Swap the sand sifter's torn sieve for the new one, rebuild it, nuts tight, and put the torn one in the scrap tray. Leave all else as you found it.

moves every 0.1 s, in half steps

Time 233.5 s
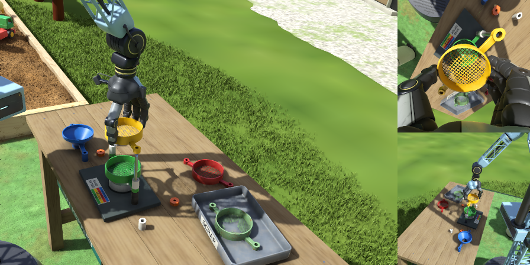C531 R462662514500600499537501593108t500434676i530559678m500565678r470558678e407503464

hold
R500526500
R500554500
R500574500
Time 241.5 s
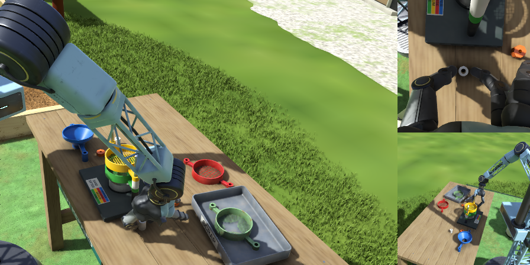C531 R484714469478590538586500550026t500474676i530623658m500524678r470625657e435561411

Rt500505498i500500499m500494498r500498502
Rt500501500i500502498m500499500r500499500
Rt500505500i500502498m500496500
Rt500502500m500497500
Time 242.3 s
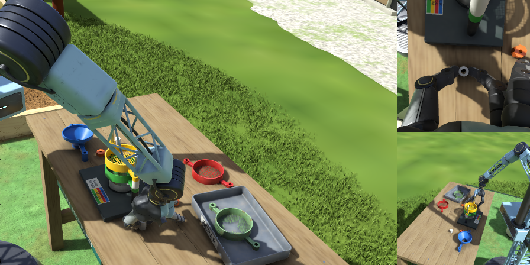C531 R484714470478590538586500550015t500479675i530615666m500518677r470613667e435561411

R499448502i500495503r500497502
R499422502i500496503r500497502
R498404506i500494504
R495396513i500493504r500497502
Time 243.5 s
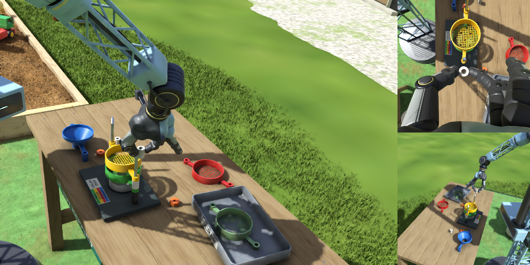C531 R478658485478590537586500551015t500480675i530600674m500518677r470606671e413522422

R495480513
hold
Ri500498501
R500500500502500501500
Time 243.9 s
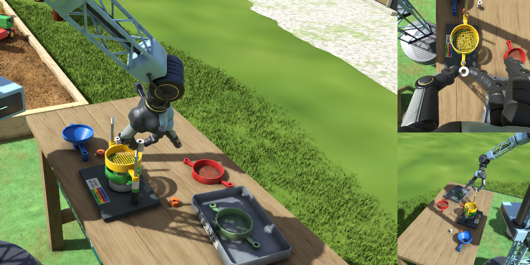C531 R478656487478590538586500551015t500480675i530597676m500518677r470606671e412520423

hold
hold
hold
R494502511
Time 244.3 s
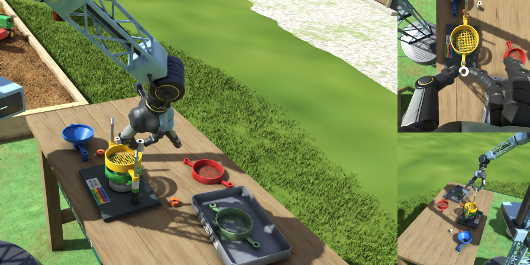C531 R478656487478590538586500551015t500480675i530596676m500518677r470606671e412520423

R487504520
R484506523
R488508519
R493512509
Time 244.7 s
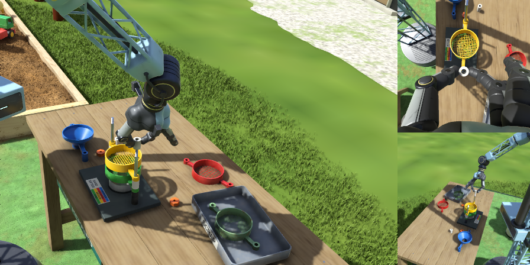C531 R475658492478590538586500551015t500480675i530596676m500518677r470606671e412520424

R498512503
R500512500
R500510500
R500506500
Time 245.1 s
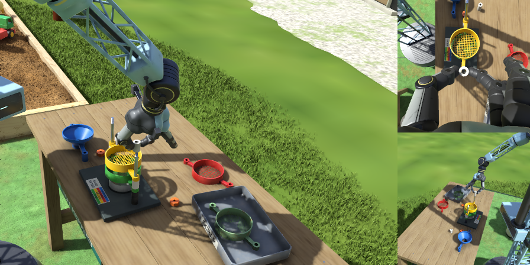C531 R475660492477590538586500551015t500480675i530596676m500518677r470606671e414521424

hold
hold
R500522500
R500548500
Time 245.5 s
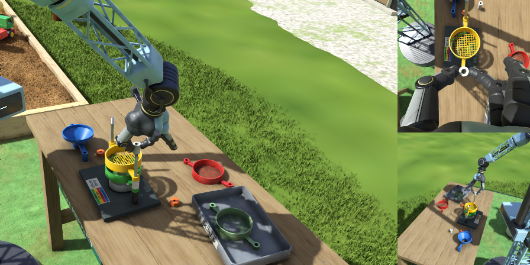C531 R475663492478590538586500551015t500480675i530596676m500518677r470606671e415522424

R500566500
R500572500
R497570500
R499562502
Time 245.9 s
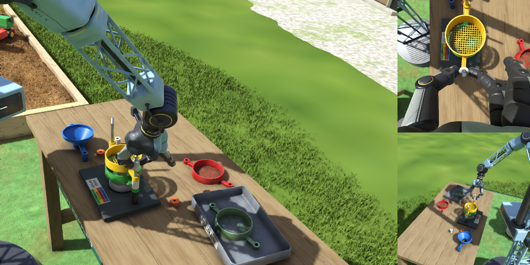C531 R475678492477590538586500551015t500480675i530596676m500518677r470606671e422531423

R499542502
R499524502
R499510502
hold
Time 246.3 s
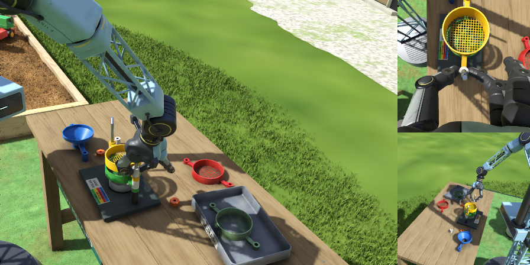C531 R475683492477590538586500551015t500480675i530596676m500518677r470606671e425535422

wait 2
Rt500507498m500490497
R499498502t500499500m500499500
Rm500501500
R499498502
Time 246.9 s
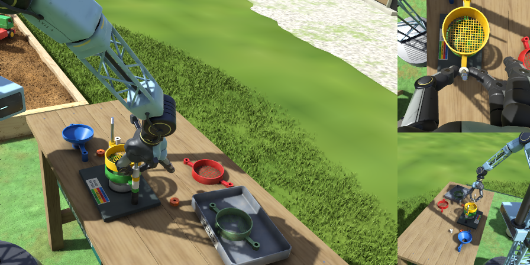C531 R475683492478590538586500551018t500478676i530596676m500520677r470606671e425535422

Rt500499500m500501500
R500498500
Rt500495500i500502499m500505500r500501499
Rt500493500i500515492m500507500r500509493
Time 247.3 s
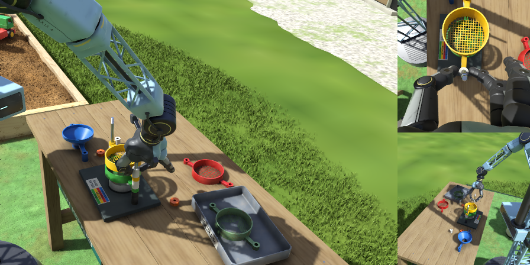C531 R475683492478590538586500551023t500476676i530597676m500522677r470606671e425535422

Rt500494500i500517490r500514490
Ri500516490
R500496500i500511492m500501501r500511492
R500480500i500512491r500506495
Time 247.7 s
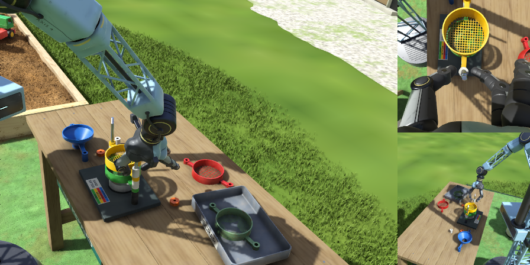C531 R475682492478590538586500551033t500471676i530616664m500527678r470621660e425534422

R498458499i500510492r500504496
R498430499
R500410500500498500500i500503497r500502498
R501408508
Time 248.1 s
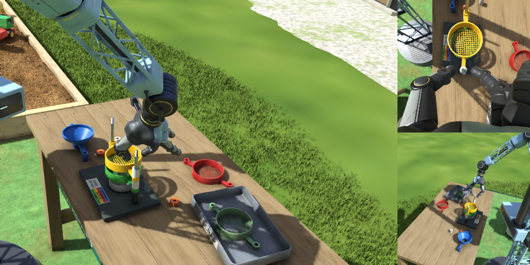C531 R475666492478590538586499551032t500471676i530623658m500527678r470621661e418526424

R501422521i500501499r500503497
R503460548i500504497r500505496
R505502572
R506534586i500502498
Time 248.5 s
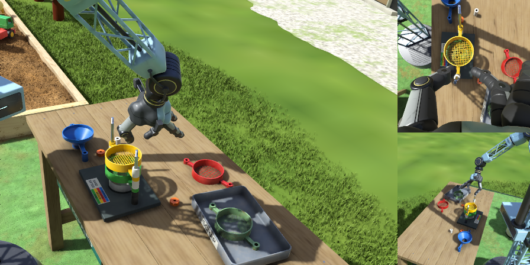C531 R475660504477590538586500552032t500471676i530625657m500527678r470623659e417521430

R505546591
R503550591500502500500
R500550591
R495552590
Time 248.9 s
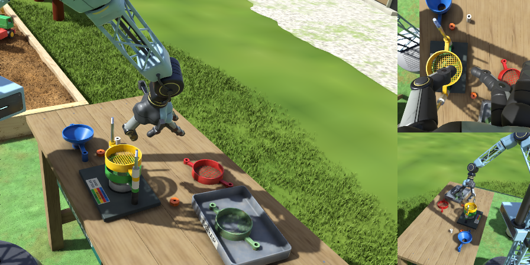C531 R476671523477590538586501551032t500471676i530625657m500527678r470623658e428528440

R488552590
R479552588
R471552586
R465552584
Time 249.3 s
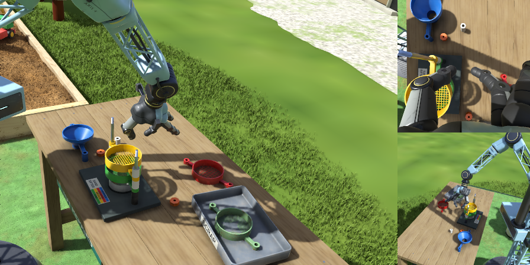C531 R471683543477590538586501551032t500471676i530625657m500527678r470623658e437535453

R462552582
R457552578
R451552576
R447550575
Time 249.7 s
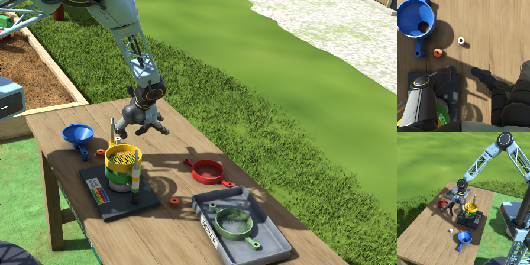C531 R461694560477590538586501551032t500471676i530625657m500527678r470623658e443541467

R443550573
R443548570
R448544563501502498500
R459534549
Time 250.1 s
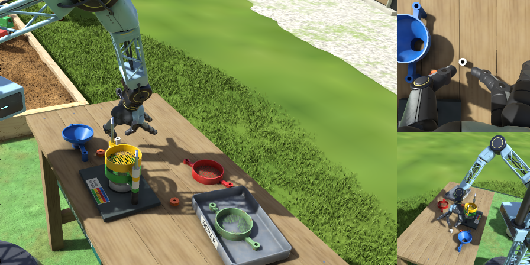C531 R451704573477590538586501551032t500471676i530625657m500527678r470623658e446547482

R471522533
R485512516
hold
hold
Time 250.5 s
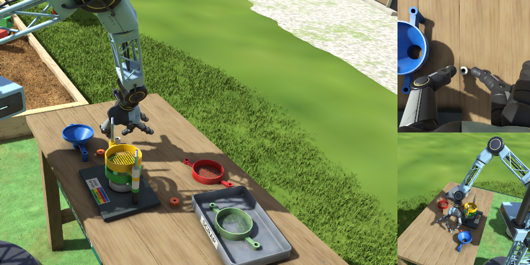C531 R447707577478590538586500550032t500471676i530625657m500527678r470623658e447549487

hold
hold
R500516500
R501532498t500502500m500498500r500501499
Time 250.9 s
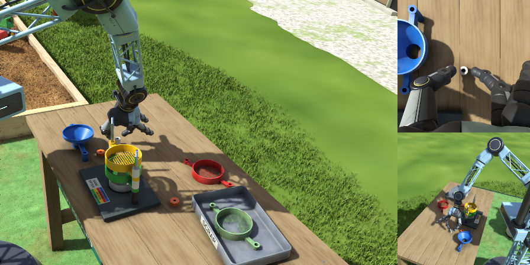C531 R447709577478590538586500550032t500471676i530625657m500527678r470623658e447550487

R501534498t500505500m500494500
R500526500t500509500
Rt500505500m500494500
R500504500t500505500m500494500
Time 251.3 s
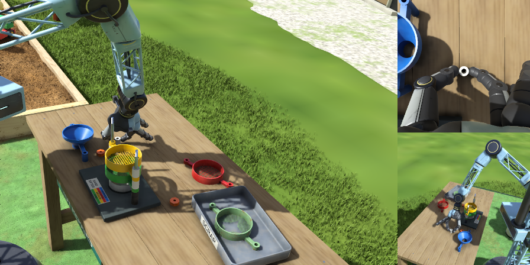C531 R447714577478590538586500550020t500477676i530625657m500521678r470623659e450555488

Rt500501500m500497499
Rt500506498i500496503m500490496r500500499
Rt500512496i500493506m500483493r500496503
Rt500515494i500493506m500479491r500493506
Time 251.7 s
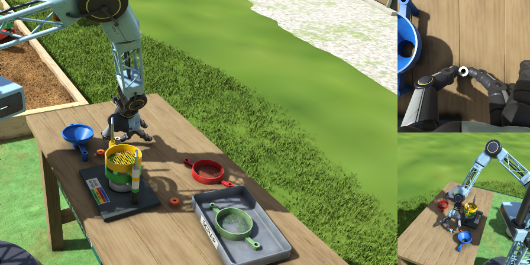C531 R447714577478590538586500550015t500479676i530620661m500518677r470617663e450555488

R500498500i500492506m500481492r500493505
R500488500i500492506m500480492r500495504
R498474499i500492506r500495503
R500446497i500492505r500494504
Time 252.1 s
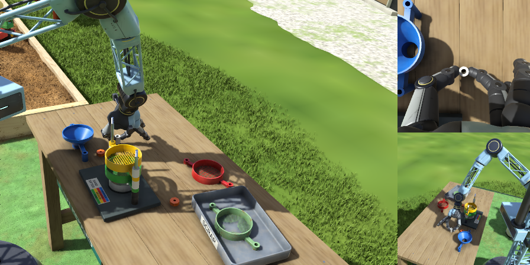C531 R447710577478590538586500550015t500480675i530611667m500518677r470610669e449553488

R501418496i500492505
R501398486i500492505r500494503
R503392474i500492505e456420453
R502394461i500492504r500496502e453424440
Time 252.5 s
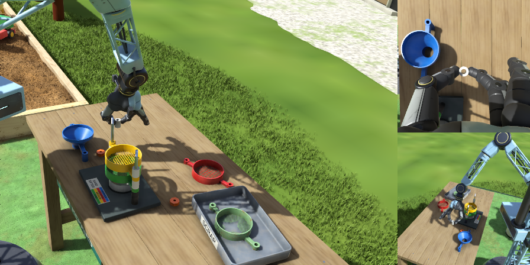C531 R447688573479590538587499550015t500480675i530602673m500518677r470603672e440537481

R504400450i500495502r500494503e452432432
R506408437e449438425
R508414425i500496501r500495502e449444422
R510424416499498502500r500496502e448450421
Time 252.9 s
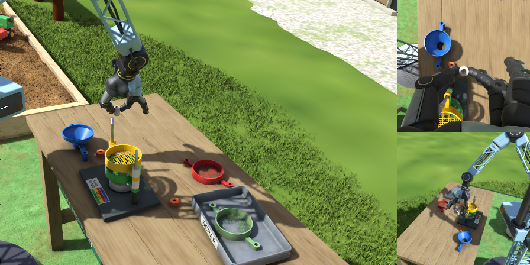C531 R449669559479590538587499550015t500480675i530596675m500518677r470597675e429522466

R510430409e445456421
R510436406e442460424
R510438406
R509450413
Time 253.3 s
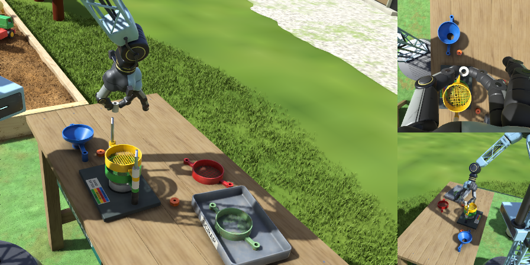C531 R451655539479590538586499551015t500480675i530594676m500518677r470596676e416512450

R509466426
R507496452
R503520480
R501520496
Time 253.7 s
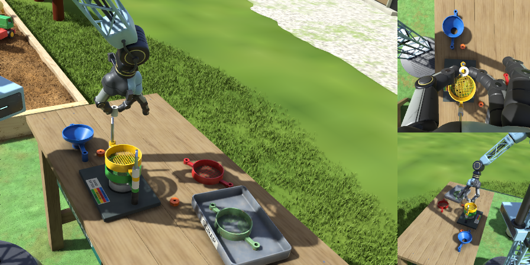C531 R452655531478590538586500551015t500480675i530594676m500518677r470596676e412511443

hold
hold
hold
hold
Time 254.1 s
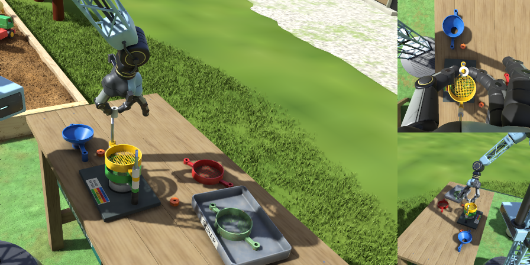C531 R452655531478590538586500551015t500480675i530594676m500518677r470596676e412511443

hold
hold
R494502511
R490506520
R487510520
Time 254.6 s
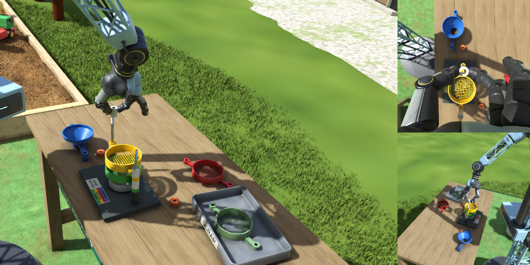C531 R451656533478590538586500551015t500480675i530594676m500518677r470596676e413511445

R490512513
R495512506
R499512502
R500512500
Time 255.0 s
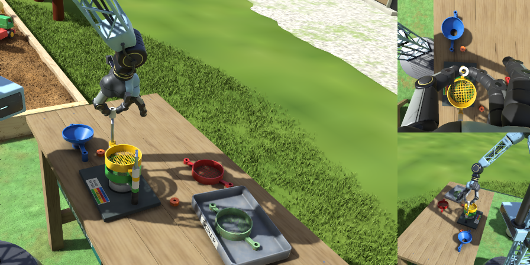C531 R450659535478590537586500551015t500480675i530594676m500518677r470596676e415513446

R500510500
hold
hold
R498500499
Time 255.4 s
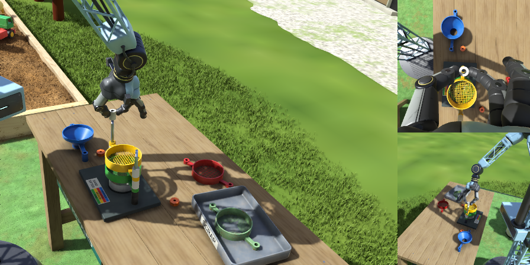C531 R450660535478590538586500551015t500480675i530594676m500518677r470596676e416513446

hold
R500504500
R500522500
R500544500
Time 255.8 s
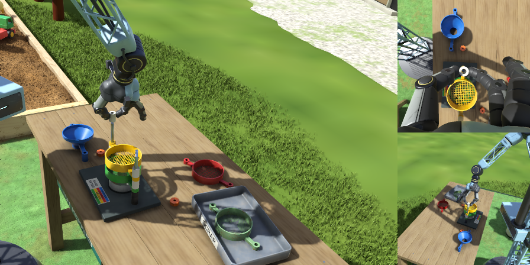C531 R449663535478590538586500551015t500480675i530594676m500518677r470596676e417514446

R500564500
R500572500
R500570500
R500560500
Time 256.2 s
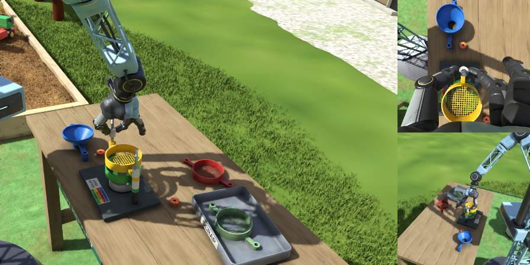C531 R450678535477590538586500551014t500480675i530594676m500517677r470596676e427524448

R500542500
R500522500
R500508500
hold
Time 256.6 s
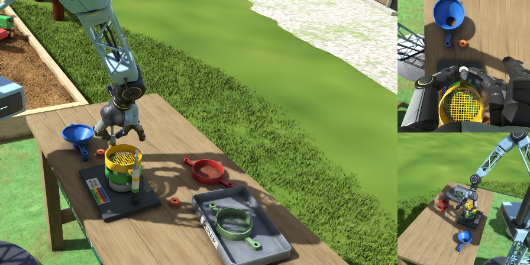C531 R450683535478590538586500551014t500480675i530594676m500517677r470596676e430527448

hold
hold
R500500500500498500500t500507498m500490497
Rt500499500m500499500
Rm500501500
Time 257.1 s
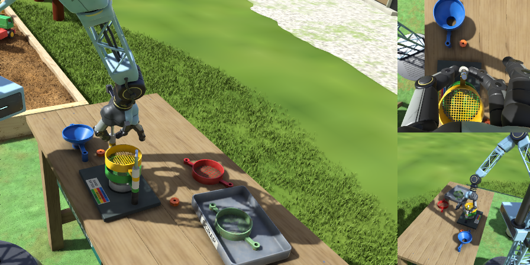C531 R450683535477590537586500552016t500479675i530594676m500518678r470596676e430528449

R498498499
Rt500500499m500501500
Rt500499500i500502499m500501500r500502499
Rt500495500i500504498m500505500r500504498
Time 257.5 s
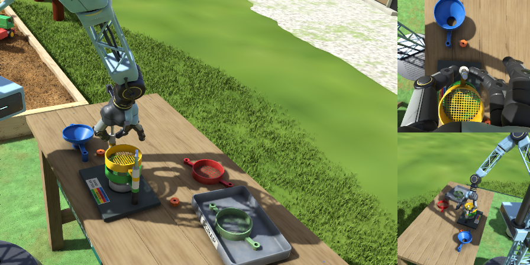C531 R450682535477590537586500552019t500478675i530594676m500520678r470596676e430527448

Rt500492500i500514493m500508499r500516491
Rt500494500i500522488m500506500r500520488
Ri500520488r500520487
R500496500i500515490r500514490
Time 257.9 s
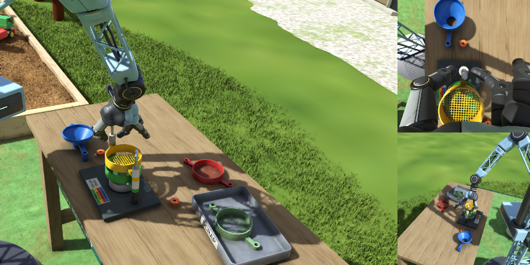C531 R450682535477590537586500552032t500471675i530614666m500527678r470615665e430527448

R500480500i500510492r500509492
R500458500r500505495
R500428500i500503497r500504497
R500408500i500502498r500503497
